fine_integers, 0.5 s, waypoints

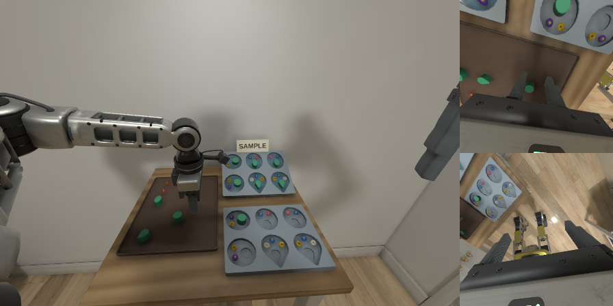R 344 -138 333, 0 0 -100, 0 -100 0, 110. L 392 282 74, 1 0 -100, -86 -51 -1, 37. Base. Camera 121 40 430, 78 39 -49, 44 -90 0
34366,-13788,33338,-31402,0,-4,11000,39230,28163,7388,-27297,15495,-97,3669,0,0,0

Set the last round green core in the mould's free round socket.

34387,-13804,33369,-31409,-4,-15,11000,36944,33328,5457,-27294,15483,-13,3668,5,-2,-3
